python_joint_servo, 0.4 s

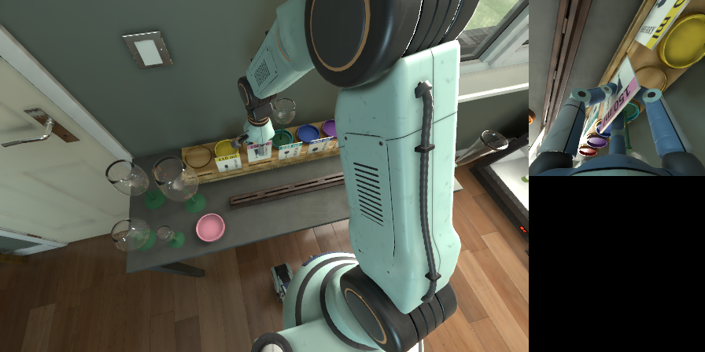R joints -14 27 109 -3 37 16, 443 112 117, 0 0 -100, 100 0 0, 0, tips 0 -7 146, 6 5 145, -4 5 145. Torso joints 286. Base. Head -14 62. Camera 34 195 717, 45 -11 -88, -24 -97 0
arm.servo_j([-0.239, 0.470, 1.903, -0.046, 0.648, 0.275])
arm.gripper.move(0.000)
arm.move_thumb(0.000, -0.007, 0.146)
arm.move_index(0.006, 0.005, 0.145)
arm.move_middle(-0.004, 0.005, 0.145)
torso.move(0.286)
base.move(0.000, 0.000, 0.000)
head.move(-0.240, 1.086)

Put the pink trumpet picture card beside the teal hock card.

arm.servo_j([-0.238, 0.493, 1.907, -0.047, 0.618, 0.275])
arm.gripper.move(0.045)
arm.move_thumb(0.000, 0.025, 0.120)
arm.move_index(-0.028, -0.017, 0.109)
arm.move_middle(0.030, -0.018, 0.106)
head.move(-0.238, 1.086)
